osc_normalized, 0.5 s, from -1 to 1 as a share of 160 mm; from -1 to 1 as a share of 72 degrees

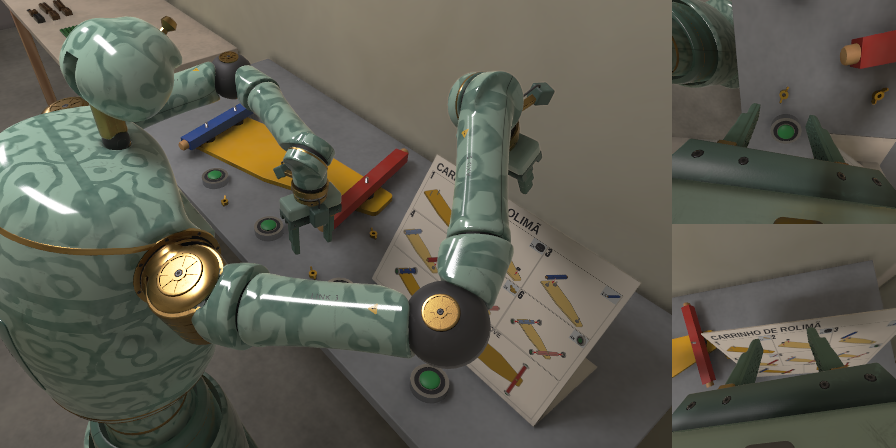R 594 -325 1142, 56 5 -83, 9 -100 0, 60. L 396 -55 904, 0 1 -100, 99 -13 0, 62. Base. Camera -37 -696 1648, 45 59 -67, 79 -61 1

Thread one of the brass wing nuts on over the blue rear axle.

[0.000, 0.000, 0.000, 0.000, 0.000, 0.000, -0.09, 0.001, 0.004, -0.211, -0.002, 0.003, -0.013, 0.11, 0.000, 0.000, 0.000]
